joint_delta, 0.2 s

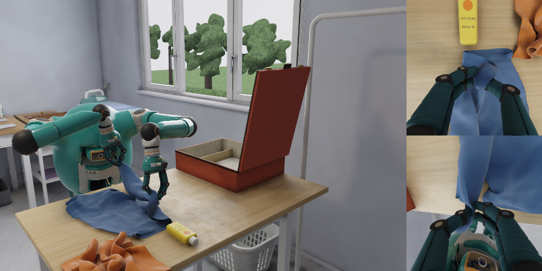R joints 118 40 -58 123 -78 88 5, 322 50 152, -7 23 -97, 26 -94 -24, 0, tips 0 -10 146, 12 6 147, -12 5 147. L joints 112 51 -65 82 -101 89 -25, 647 120 109, 26 -2 -97, 17 -98 6, 0, tips 0 10 145, 12 -1 145, -12 -2 146. Torso joints 357. Base. Camera 1745 -223 624, -87 42 -25, 44 90 -1

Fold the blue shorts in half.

R499502501501500500499500t500529482i500476487m500476487 L500499500499500500500500t500474485i500519489m500520488 B500501500
